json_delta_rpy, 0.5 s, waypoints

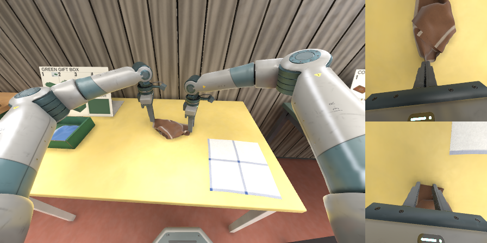R 644 -50 13, 0 0 -100, -97 26 0, 38. L 662 169 62, -1 0 -100, -100 -10 1, 2. Base. Head 0 41. Camera 140 0 506, 75 0 -66, 0 -100 0

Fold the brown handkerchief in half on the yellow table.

{"right": {"position": {"x": 0.0, "y": -0.2, "z": -2.5}, "rotation": {"roll": 0.0, "pitch": 0.4, "yaw": -0.8}, "grip": 0.23}, "left": {"position": {"x": 0.1, "y": -0.1, "z": -0.2}, "grip": 0.03}, "base": {"forward": 0.0, "left": 0.1, "turn_left": 0.0}, "head": {"pan": -0.2, "tilt": 0.0}}
